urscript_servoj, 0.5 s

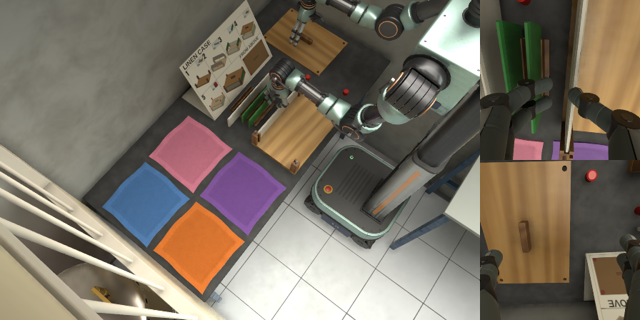R joints 34 -13 62 -11 -96 -84, 585 -124 988, 0 0 -100, 0 100 0, 126, tips 0 -75 146, 12 74 147, -12 74 147. L joints 11 -6 87 -5 -94 0, 493 199 931, 7 -1 -100, -100 1 -7, 17, tips 0 18 145, 12 -16 147, -12 -16 147. Torso joints 914. Base. Camera 62 920 2368, 25 -28 -93, -79 -62 -2
servoj([0.5894, -0.2313, 1.0754, -0.1931, -1.6753, -1.4608]) # right
rq_move(0) # right
set_thumb([0.000, -0.075, 0.146]) # right
set_index([0.012, 0.074, 0.147]) # right
set_middle([-0.012, 0.074, 0.147]) # right
servoj([0.1850, -0.1007, 1.5146, -0.0939, -1.6319, -0.0038]) # left
rq_move(221) # left
set_thumb([0.000, 0.018, 0.145]) # left
set_index([0.012, -0.016, 0.147]) # left
set_middle([-0.012, -0.016, 0.147]) # left
set_torso([0.914])
set_base([0.000, 0.000, 0.0000])

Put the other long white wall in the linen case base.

servoj([0.5876, -0.2316, 1.0791, -0.1938, -1.6766, -1.4612]) # right
servoj([0.4317, -0.0597, 1.2019, -0.0535, -1.5732, 0.0254]) # left
set_thumb([0.000, 0.017, 0.145]) # left
